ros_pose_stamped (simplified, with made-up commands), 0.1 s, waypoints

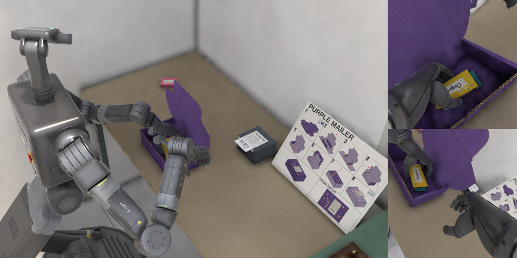R 415 -215 907, -1 0 -100, 87 50 -1, 52, tips 15 13 124, 21 80 125, 4 80 125, -12 81 121, -28 82 109. L 437 1 811, -3 -12 -99, -98 20 0, 58, tips 15 -11 125, 21 -84 125, 4 -84 125, -13 -84 122, -27 -80 109. Base. Camera -180 -1239 2166, 38 64 -67, 86 -51 0
right_pose: {position: {x: 0.4154, y: -0.2149, z: 0.9075}, orientation: {x: -0.502, y: -0.865, z: 0.003, w: 0.001}}
right_gripper: {position: 0.0518}
right_thumb: {thumb_x: 0.0152, thumb_y: 0.0134, thumb_z: 0.1245}
right_index: {index_x: 0.0209, index_y: 0.0802, index_z: 0.1254}
right_middle: {middle_x: 0.0037, middle_y: 0.0803, middle_z: 0.1251}
right_ring: {ring_x: -0.0124, ring_y: 0.0806, ring_z: 0.1214}
right_little: {little_x: -0.0278, little_y: 0.0823, little_z: 0.1095}
left_pose: {position: {x: 0.4369, y: 0.0006, z: 0.8109}, orientation: {x: 0.630, y: -0.775, z: 0.037, w: 0.047}}
left_gripper: {position: 0.0578}
left_thumb: {thumb_x: 0.0155, thumb_y: -0.0110, thumb_z: 0.1246}
left_index: {index_x: 0.0208, index_y: -0.0838, index_z: 0.1254}
left_middle: {middle_x: 0.0036, middle_y: -0.0837, middle_z: 0.1255}
left_ring: {ring_x: -0.0127, ring_y: -0.0841, ring_z: 0.1219}
left_little: {little_x: -0.0273, little_y: -0.0800, little_z: 0.1094}
base: {forward: 0.0000, left: 0.0000, turn_left: 0.000}

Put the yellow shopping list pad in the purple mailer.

right_pose: {position: {x: 0.4156, y: -0.2146, z: 0.9075}, orientation: {x: -0.501, y: -0.865, z: 0.003, w: 0.002}}
right_gripper: {position: 0.0522}
right_thumb: {thumb_x: 0.0150, thumb_y: 0.0137, thumb_z: 0.1242}
right_middle: {middle_x: 0.0037, middle_y: 0.0806, middle_z: 0.1255}
right_ring: {ring_x: -0.0123, ring_y: 0.0808, ring_z: 0.1214}
right_little: {little_x: -0.0278, little_y: 0.0820, little_z: 0.1094}
left_pose: {position: {x: 0.4371, y: 0.0007, z: 0.8113}, orientation: {x: 0.630, y: -0.775, z: 0.036, w: 0.047}}
left_gripper: {position: 0.0632}
left_thumb: {thumb_x: 0.0155, thumb_y: -0.0073, thumb_z: 0.1246}
left_index: {index_x: 0.0208, index_y: -0.0877, index_z: 0.1254}
left_middle: {middle_x: 0.0036, middle_y: -0.0875, middle_z: 0.1255}
left_ring: {ring_x: -0.0127, ring_y: -0.0870, ring_z: 0.1219}
left_little: {little_x: -0.0273, little_y: -0.0839, little_z: 0.1094}
base: {forward: 0.0003, left: 0.0000, turn_left: 0.000}
